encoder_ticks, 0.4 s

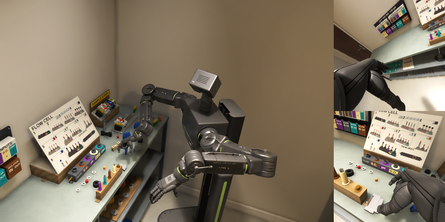R joints 83 54 -114 131 17 -69 140, 467 -141 99, 24 42 -87, 87 -50 0, 38, tips 13 4 105, 13 74 105, 6 37 62, -9 34 55, -18 33 50. L joints 52 121 -41 118 109 -57 8, 363 466 350, 0 0 -100, -100 0 0, 81, tips 13 10 103, 18 -89 104, 3 -90 105, -11 -90 102, -24 -88 86. Torso joints 732. Base. Camera 589 1232 1193, -22 -84 -49, -97 21 8
2994,2659,746,3537,2243,1264,3638,38,13,4,105,13,74,105,6,37,62,-9,34,55,-18,33,50,2637,3423,1584,3393,3287,1397,2133,81,13,10,103,18,-89,104,3,-90,105,-11,-90,102,-24,-88,86,732,0,0,2048

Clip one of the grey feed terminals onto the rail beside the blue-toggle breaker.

2928,2623,718,3482,2155,1272,3704,38,13,4,105,13,74,105,6,37,62,-9,34,56,-18,33,49,2637,3423,1587,3391,3289,1394,2133,81,13,10,103,18,-89,104,3,-90,105,-11,-90,102,-24,-88,86,730,0,0,2048
